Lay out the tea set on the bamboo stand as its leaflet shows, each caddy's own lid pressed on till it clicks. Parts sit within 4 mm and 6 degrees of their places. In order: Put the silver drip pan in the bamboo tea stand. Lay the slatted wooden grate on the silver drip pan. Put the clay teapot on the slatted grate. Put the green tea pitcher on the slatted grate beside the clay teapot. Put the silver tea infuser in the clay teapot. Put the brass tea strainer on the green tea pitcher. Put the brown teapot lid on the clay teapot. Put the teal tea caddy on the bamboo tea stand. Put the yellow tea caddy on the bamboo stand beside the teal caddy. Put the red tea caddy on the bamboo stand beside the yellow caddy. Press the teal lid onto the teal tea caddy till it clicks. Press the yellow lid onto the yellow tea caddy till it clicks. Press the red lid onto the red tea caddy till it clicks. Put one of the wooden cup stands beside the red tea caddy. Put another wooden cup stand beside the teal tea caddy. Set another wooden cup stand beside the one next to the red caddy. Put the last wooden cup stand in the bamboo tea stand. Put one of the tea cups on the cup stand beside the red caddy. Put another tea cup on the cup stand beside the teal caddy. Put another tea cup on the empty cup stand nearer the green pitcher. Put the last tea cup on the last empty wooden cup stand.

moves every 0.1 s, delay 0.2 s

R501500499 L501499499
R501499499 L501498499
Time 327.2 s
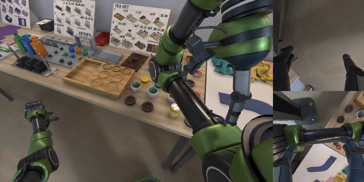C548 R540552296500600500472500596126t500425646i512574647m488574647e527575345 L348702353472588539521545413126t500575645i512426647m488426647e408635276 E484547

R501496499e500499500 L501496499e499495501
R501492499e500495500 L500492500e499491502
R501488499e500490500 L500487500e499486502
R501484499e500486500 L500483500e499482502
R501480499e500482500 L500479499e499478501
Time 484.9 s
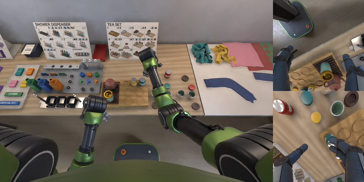C562 R524685387500600499456499410056t500463646i512536647m488536646e541641290 L442681308500600500418500557126t500575645i512426646m488426646e439651217 E500562

R571507524501495500500
R567516523501494500500
R561525520501494500500
R545529515501495500500
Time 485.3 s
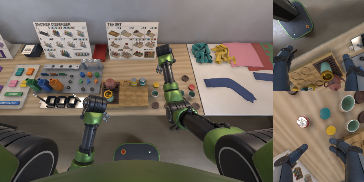C562 R544685395500600500461500408056t500463646i512536647m488536646e550639294 L442681308500600500418500557126t500575645i512426646m488426646e439651217 E500562

R528528509501496499500
R513520503
hold
hold
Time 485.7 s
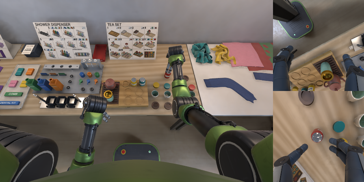C562 R563694401500600500467500406056t500463646i512536647m488536646e556637298 L442681308500600500418500557126t500575645i512426646m488426646e439651217 E500562

R500500499500500500500
hold
hold
hold
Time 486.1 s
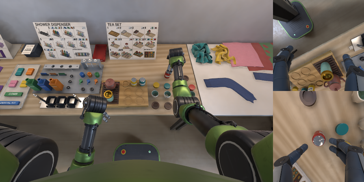C562 R565697402501600500468500405056t500463646i512536647m488536646e557637298 L442681308500600500418500557126t500575645i512426646m488426646e439651217 E500562

hold
hold
R499499499
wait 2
R499504499t500494500i500506500m500506500
R499510498
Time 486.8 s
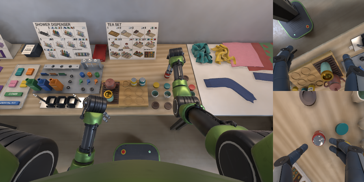C562 R565697402501600500468500405056t500463646i512536647m488536646e556636299 L442681308500600500418500557126t500575645i512426646m488426646e439651217 E500562

R498518498
R499523498500500501500
R499526499
R500525499
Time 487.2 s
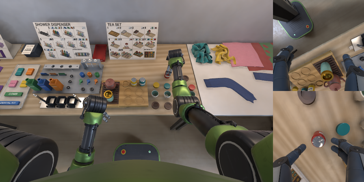C562 R564701402500600500468500405067t500457646i512541647m488541646e556636299 L442681308500600500418500557126t500575645i512426646m488426646e439651217 E500562

R500520499501500500500
R500514499
hold
R500503499
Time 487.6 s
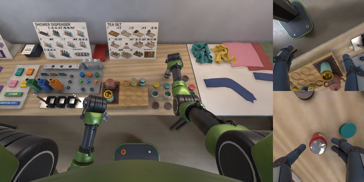C562 R564709402500600500468500405068t500457646i512542646m488542646e556635300 L442681308500600500418500557126t500575645i512426646m488426646e439651217 E500562

hold
R500500499
hold
hold
hold
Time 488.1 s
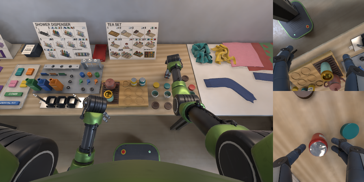C562 R564710402500600500468500405068t500457646i512542646m488542646e556635300 L442681308500600500418500557126t500575645i512426646m488426646e439651217 E500562

Rt500505500i500495500m500495500
hold
Rt500505500i500495500m500495500
Rt500505500i500495500m500495500
Rt500505500i500495500m500495500
Rt500505500i500495500m500495500
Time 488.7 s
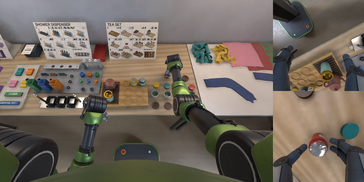C562 R564710402500600500468500405059t500461646i512537647m488537646e556635300 L442681308500600500418500557126t500575645i512426646m488426646e439651217 E500562

Rt500505500i500495500m500495500
Rt500506500i500495500m500495500
Rt500506500i500495500m500495500
Rt500503500i500495500m500495500
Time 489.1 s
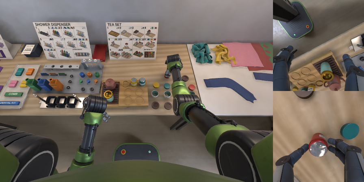C562 R564710402500600500468500405049t500466646i512533647m488533646e556635300 L442681308500600500418500557126t500575645i512426646m488426646e439651217 E500562

Ri500499500m500500501
Rt500510497i500493498m500494499
Rt500520493i500486496m500487496
Rt500526490i500480494m500481494
